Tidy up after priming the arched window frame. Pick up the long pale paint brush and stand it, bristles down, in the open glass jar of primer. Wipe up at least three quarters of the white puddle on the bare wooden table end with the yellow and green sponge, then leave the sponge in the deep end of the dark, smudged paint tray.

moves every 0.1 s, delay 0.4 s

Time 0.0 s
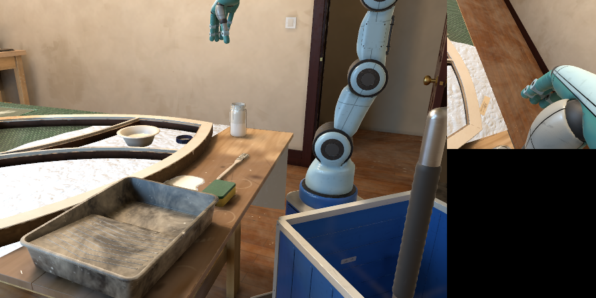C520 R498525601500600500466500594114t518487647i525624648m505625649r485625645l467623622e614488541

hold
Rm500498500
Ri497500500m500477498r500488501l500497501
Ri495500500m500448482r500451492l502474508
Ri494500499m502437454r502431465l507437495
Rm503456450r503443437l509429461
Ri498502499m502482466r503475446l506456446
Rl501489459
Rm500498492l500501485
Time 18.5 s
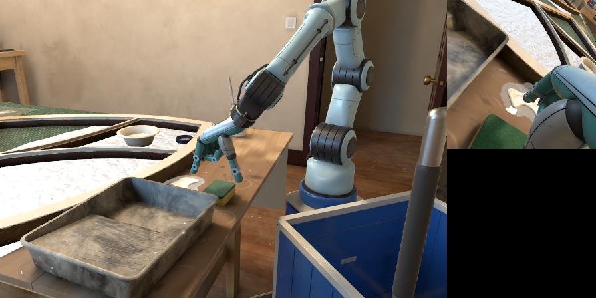C520 R494604478499600501409499542080t518487647i518619649m508552588r488548578l475547571e589500542

hold
Ri501505499m499500507r500500502
Ri504506499m498508530r500496515l501497508
Ri506504499m497537553r498516549l501501533
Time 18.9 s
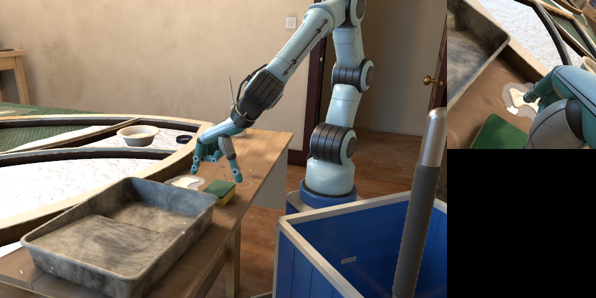C520 R494604477500600500409500542080t518487647i518619649m508552588r488548578l475547571e589500542

Ri506501500m497566549r496556562l496531555
Rm498554527r498571545l491566544
Rm501530505r499557515l491566517
Rm501515500l496543495
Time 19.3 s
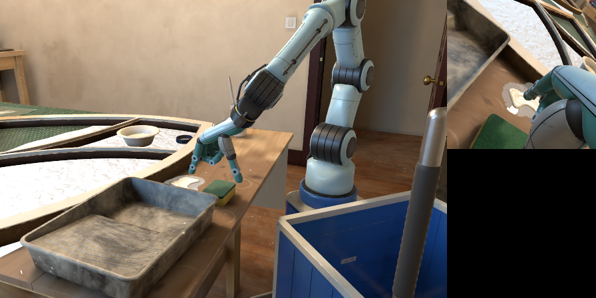C520 R494604477500600500409500542084t518487647i521623648m507555610r488544590l476544577e589500542

Rr500512498l499519493
hold
Rt500504501i500501500m500499500r500501499l501500500
R500507499t500508501i500498500m500495500r500496500l500496502
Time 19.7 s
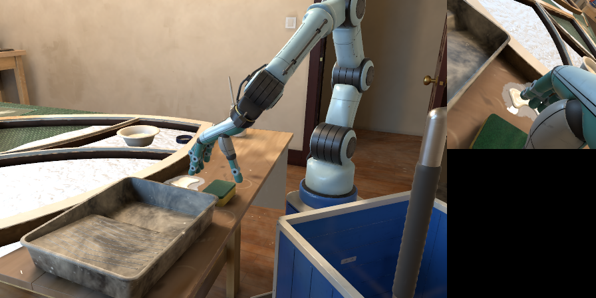C520 R494604477500600500409500542114t518487647i525621649m504616649r485617646l467610628e589500542

R501517498500500499500t500510501i500494500m500492500r500492500l500494503
R501524498t500510500i500491500m500490500r500490500l500492504
R501525499t500510500i500491500m500490500r500490500l500493503
R500523500t500510500i500491500m500490500r500490500l501493503
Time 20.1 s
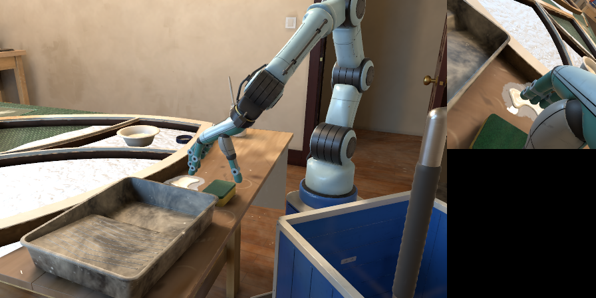C520 R494604477500600500409500542114t518490648i525621649m505623649r485623644l467620624e589500542

R500521500t500511500i500490500m500490500r500490500l501492502
R500516500t500511500i500490500m500489500r500489500l500490501
Rt500511500i500490500m500489500r500489500l500490500
Rt500510500i500490500m500489500r500489500l500491500
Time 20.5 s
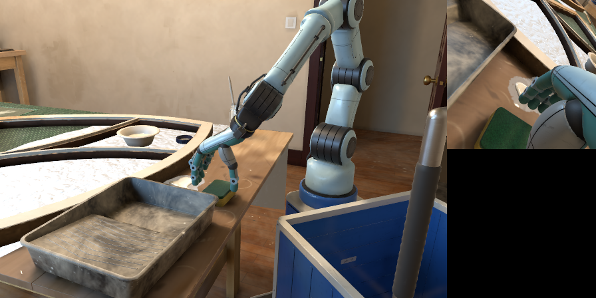C520 R494612477501600500409501542089t518503648i525610650m505611649r485611644l467611628e586501539

Rt500509500i500490500m500489500r500489500l500491500
Rt500509500i500489500m500489500r500489500
Rt500510500i500494500m500495500r500495500l500495500
Rt500498499i500493499m500494499r500495500l500495500
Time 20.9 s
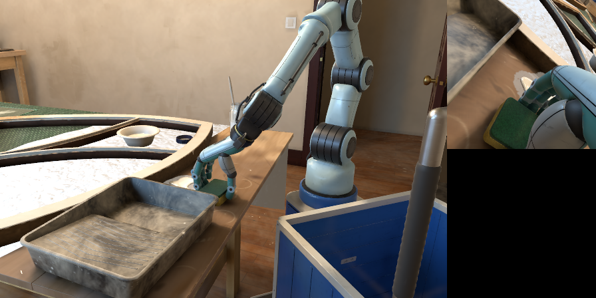C520 R494617477501600500409501542063t518516648i525597650m505597649r485597644l467598630e585502537

Rt500507499i500493499m500496499r500494500l500493500
Rt501520496i500487497m500493498r500493500l500494500
Rt502533493i499484496m500492498
Rt502531492i499484496m500491498r500496500l500497500
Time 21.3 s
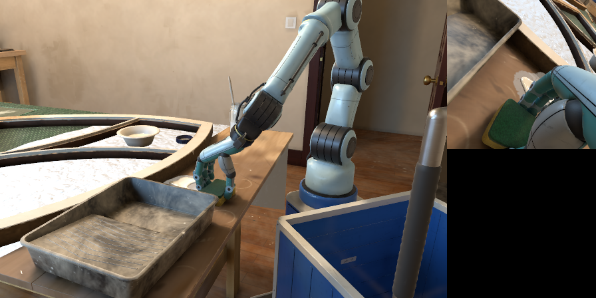C520 R494617477501600500409501542050t518520649i525589650m505588650r485587645l467590630e585502537

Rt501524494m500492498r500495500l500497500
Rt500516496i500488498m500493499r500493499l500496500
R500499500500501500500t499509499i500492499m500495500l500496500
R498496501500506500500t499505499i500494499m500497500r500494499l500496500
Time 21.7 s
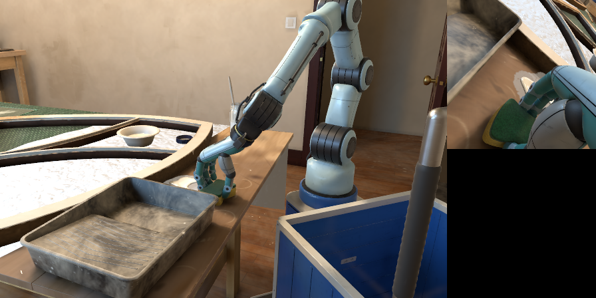C520 R494617477501600500409501542033t520531647i525581648m505583648r485583645l467583630e585502537

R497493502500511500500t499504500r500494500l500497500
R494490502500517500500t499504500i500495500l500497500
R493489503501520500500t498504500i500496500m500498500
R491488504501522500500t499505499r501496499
